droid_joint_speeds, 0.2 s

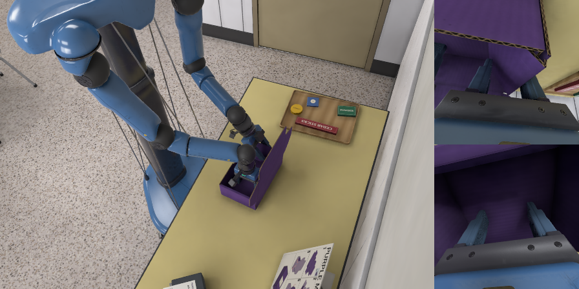R joints -33 18 64 0 -83 -69, 464 29 775, 0 0 -100, -98 -20 0, 72. L joints -15 -17 105 -17 -58 32, 439 175 819, 55 11 -83, -20 98 0, 51. Torso joints 742. Base. Camera 1017 -550 2189, -45 37 -81, 74 67 -11

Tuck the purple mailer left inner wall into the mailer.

[0.00, 0.00, 0.00, 0.00, 0.00, 0.00, 0.23, 0.06, 0.00, -0.10, -0.09, 0.05, -0.06, 0.78, 0.000, 0.000, 0.000, 0.00]
